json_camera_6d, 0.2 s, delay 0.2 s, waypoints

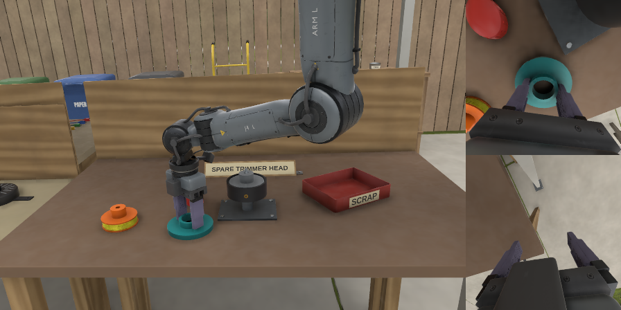R 667 47 784, 5 94 33, 97 4 -25, 94. L -106 155 905, 5 94 33, 69 21 -69, 53. Base. Camera 467, -5 -94 -33
{"right": {"position": [0.667, 0.047, 0.784], "rotation": [0.245, -0.334, 0.910, 0.968, 0.035, -0.247], "gripper": 0.094}, "left": {"position": [-0.106, 0.155, 0.905], "rotation": [0.719, -0.265, 0.643, 0.694, 0.209, -0.689], "gripper": 0.053}, "base": [0.000, 0.000, 0.000]}

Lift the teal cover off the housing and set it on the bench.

{"right": {"position": [0.667, 0.047, 0.783], "rotation": [0.245, -0.334, 0.910, 0.968, 0.035, -0.248], "gripper": 0.094}, "left": {"position": [-0.106, 0.155, 0.904], "rotation": [0.720, -0.262, 0.642, 0.692, 0.210, -0.691], "gripper": 0.066}, "base": [0.000, 0.000, 0.000]}
